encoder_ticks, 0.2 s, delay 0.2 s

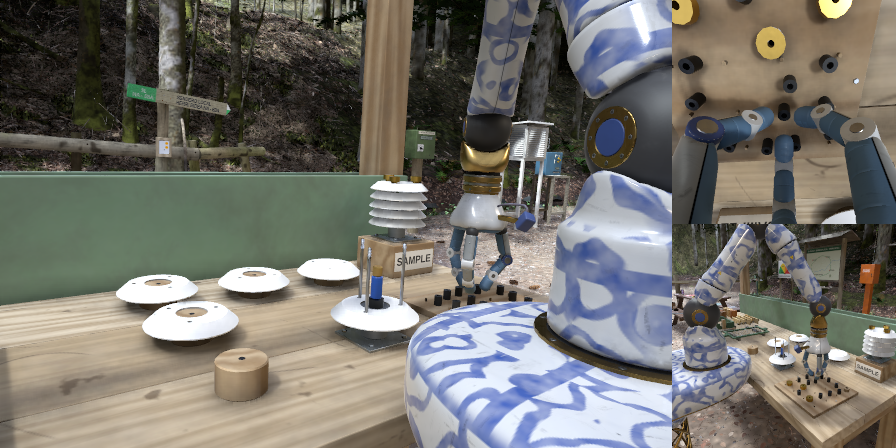R joints 21 29 -13 120 12 32 -98, 393 -206 52, 0 0 -100, 56 83 0, 22, tips 0 -19 146, 16 9 147, -16 9 146. Torso joints 521. Camera -109 438 266, 80 -57 -16, -58 -82 4
2288,2376,1904,3416,2180,2415,929,22,0,-19,146,16,9,147,-16,9,146,521

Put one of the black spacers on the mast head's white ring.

2295,2393,1912,3420,2186,2392,924,22,0,-19,147,17,9,147,-17,9,147,521
